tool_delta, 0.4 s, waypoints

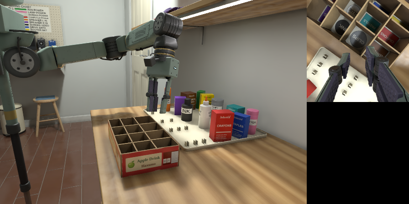R 16 170 573, -11 97 -22, -83 4 56, 28. Base. Camera 1082, 0 26 97, 100 -2 0

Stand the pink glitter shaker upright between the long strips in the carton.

R453462481520522459507 B500500500
